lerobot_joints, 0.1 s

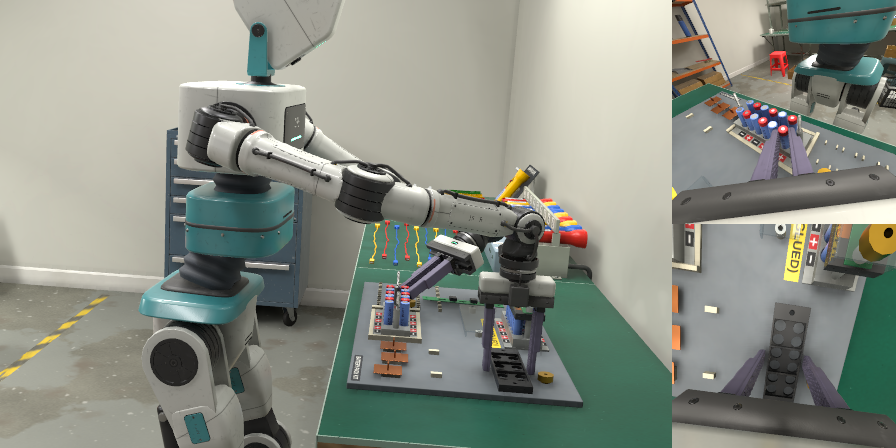R joints 77 22 -88 51 82 -80 -66, 604 -213 26, 0 0 -100, 100 8 0, 69. L joints 55 23 -62 57 113 -103 -104, 399 66 72, -64 -58 -50, -68 73 2, 17. Torso joints 382. Base. Camera 495 -1704 554, -14 97 -19, 99 16 5
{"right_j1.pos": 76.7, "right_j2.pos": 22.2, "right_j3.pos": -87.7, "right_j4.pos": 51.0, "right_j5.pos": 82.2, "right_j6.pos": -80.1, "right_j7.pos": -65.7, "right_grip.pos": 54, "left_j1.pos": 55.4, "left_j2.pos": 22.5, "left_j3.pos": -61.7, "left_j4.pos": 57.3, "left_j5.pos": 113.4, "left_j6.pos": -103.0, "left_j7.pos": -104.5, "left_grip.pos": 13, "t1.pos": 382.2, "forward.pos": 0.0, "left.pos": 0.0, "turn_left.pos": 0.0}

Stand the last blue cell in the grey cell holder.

{"right_j1.pos": 76.7, "right_j2.pos": 22.2, "right_j3.pos": -87.7, "right_j4.pos": 51.0, "right_j5.pos": 82.2, "right_j6.pos": -80.1, "right_j7.pos": -65.7, "right_grip.pos": 40, "left_j1.pos": 55.4, "left_j2.pos": 22.5, "left_j3.pos": -61.7, "left_j4.pos": 57.3, "left_j5.pos": 113.4, "left_j6.pos": -102.9, "left_j7.pos": -104.5, "left_grip.pos": 21, "t1.pos": 382.2, "forward.pos": 0.0, "left.pos": 0.0, "turn_left.pos": 0.0}
